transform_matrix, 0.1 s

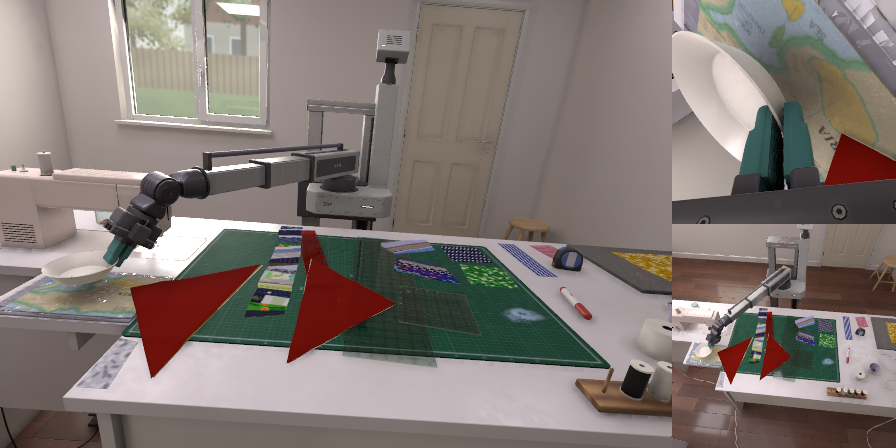R 783 -496 841, 45 -41 -79, -59 53 -61, 5. Base. Camera 1492 -20 1187, -95 1 -31, -1 100 7
matrix: -0.674 -0.586 0.450 0.783 -0.738 0.533 -0.414 -0.496 0.003 -0.611 -0.792 0.841; gripper: 0.005
base: 0.000 0.000 0.000

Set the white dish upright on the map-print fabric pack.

matrix: -0.674 -0.585 0.451 0.783 -0.738 0.532 -0.415 -0.496 0.003 -0.613 -0.790 0.838; gripper: 0.000
